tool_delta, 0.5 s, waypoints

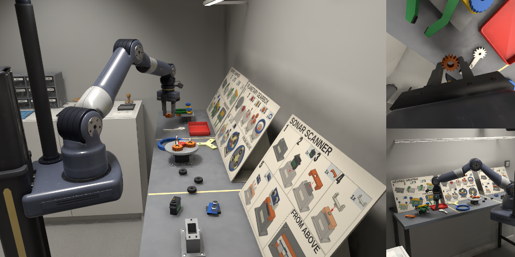R -130 459 1525, 0 100 0, 88 0 -47, 40. Base. Camera 529, 0 33 94, 100 1 0

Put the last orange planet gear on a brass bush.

R425557437500500474492 B500500500
